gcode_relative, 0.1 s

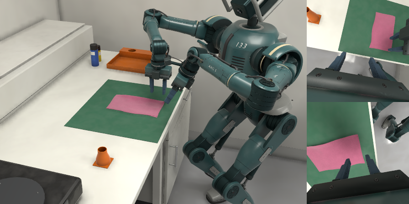R 400 -132 100, 0 -1 -100, -73 69 -1, 45. L 431 40 167, 34 -32 -88, -69 -73 0, 70. Base. Camera 1016 1086 824, -38 -78 -50, -90 44 1

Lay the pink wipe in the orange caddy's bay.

T1 G91 G1 X0.0 Y-0.9 Z-6.9 A-0.3 B-0.5 C0.4 S45.2
